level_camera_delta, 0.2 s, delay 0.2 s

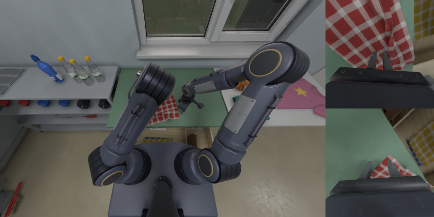R 141 650 360, 0 100 -1, -58 0 -82, 44. L -88 683 388, -4 99 -13, -34 -13 -93, 16. Base. Head 0 60. Camera 1481, 0 87 50, 100 0 0

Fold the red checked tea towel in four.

R500500500500500500500 L500514500500500500500 B500500500
